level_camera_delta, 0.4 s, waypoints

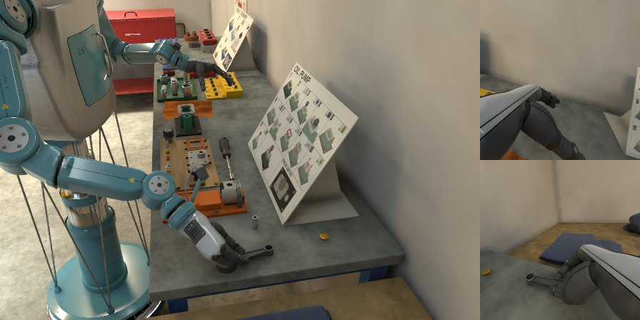R -2 573 588, 69 69 20, 27 1 -96, 3, tips 15 33 124, 16 58 125, 6 44 65. L -89 456 1330, 50 57 -65, -79 0 -62, 96, tips 15 12 123, 21 -106 124, 4 -106 125. Base. Camera 588, -1 50 86, 100 1 0

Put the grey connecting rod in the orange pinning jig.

R500451499500499500497t505532485i506468482m500500499 L500500500 B500500500
